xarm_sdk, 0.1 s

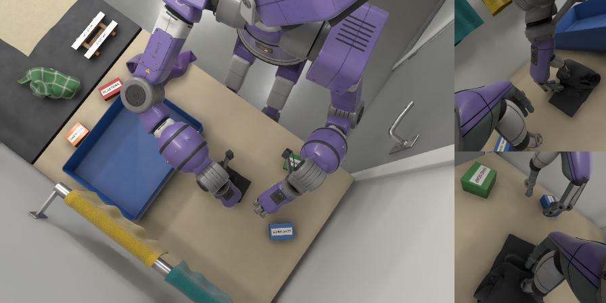R 439 66 31, -7 -33 -94, 28 90 -34, 21, tips 15 29 125, 21 65 125, 4 65 125, -13 65 122. L 409 203 84, 0 0 -100, -91 43 0, 40, tips 15 -19 124, 21 -75 125, 4 -75 125, -12 -75 122. Base. Camera 498 108 1302, -13 -7 -99, -44 90 0
right.set_servo_cartesian([439.0, 66.3, 31.1, -160.3, 2.0, 163.1])
right.set_gripper_position(185)
right.move_thumb(14.8, 28.8, 124.5)
right.move_index(21.1, 64.7, 125.3)
right.move_middle(3.9, 64.8, 125.3)
right.move_ring(-12.7, 64.9, 121.7)
left.set_servo_cartesian([409.5, 202.5, 83.5, -179.9, 0.1, -115.2])
left.set_gripper_position(357)
left.move_thumb(15.3, -19.3, 124.1)
left.move_index(21.2, -74.7, 125.0)
left.move_middle(4.2, -74.6, 124.8)
left.move_ring(-12.3, -75.0, 121.7)
base.move(0.0, 0.0, 0.0)

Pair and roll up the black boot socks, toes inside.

right.set_servo_cartesian([439.8, 69.4, 31.5, -167.0, 1.1, 162.9])
right.set_gripper_position(266)
right.move_thumb(14.9, 24.0, 124.5)
right.move_index(21.0, 69.6, 125.3)
right.move_middle(4.0, 69.0, 125.3)
right.move_ring(-12.7, 70.0, 121.7)
left.set_servo_cartesian([409.5, 202.6, 83.6, -179.9, 0.2, -115.2])
left.move_thumb(15.2, -19.4, 124.1)
left.move_index(21.2, -75.4, 125.0)
left.move_middle(4.2, -74.7, 124.8)
base.move(-0.1, -0.1, 0.0)
